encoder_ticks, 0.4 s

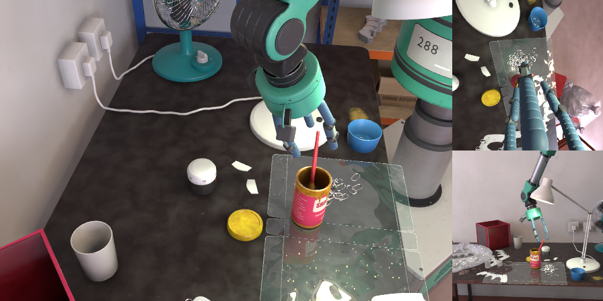R joints -3 30 25 91 3 59 99, 611 42 186, -43 2 -90, -90 14 42, 64. Torso joints 148. Camera 1130 454 756, -44 -58 -68, -79 61 0
2015,2389,2338,3085,2082,2714,3173,64,148

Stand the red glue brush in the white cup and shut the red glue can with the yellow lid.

2012,2399,2357,3094,2085,2673,3173,64,148
